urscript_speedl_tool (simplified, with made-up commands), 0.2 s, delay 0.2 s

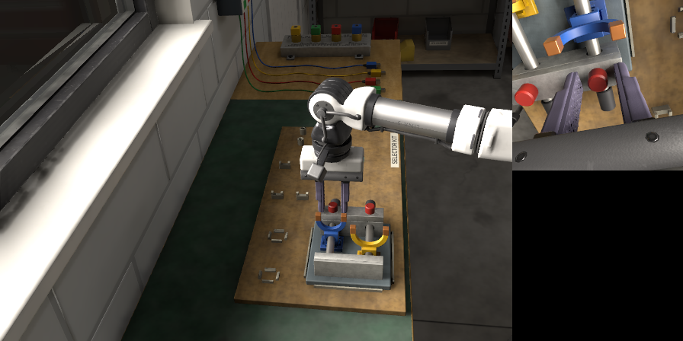R 82 693 861, -1 100 0, -98 -1 18, 32. Camera 782, -5 57 82, 100 9 0

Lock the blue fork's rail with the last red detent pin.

speedl(in_tool([-0.005, -0.001, -0.014, 0.00, 0.00, 0.00]), a=5)
rq_move(154)
